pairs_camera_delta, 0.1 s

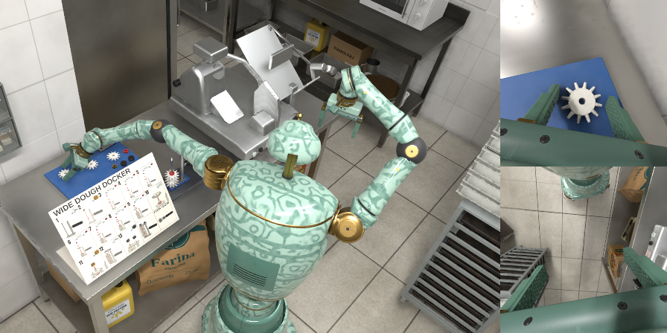R 304 -133 1650, -11 70 71, -91 -36 21, 110. L -765 22 1952, -71 63 32, -33 -69 64, 67. Base. Camera 1498, 11 -70 -71

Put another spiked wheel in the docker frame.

R: position x=+0 y=+0 z=+0 | L: position x=+0 y=+1 z=+0 grip=-14 | base forward=+0 left=+0 turn_left=+0.0
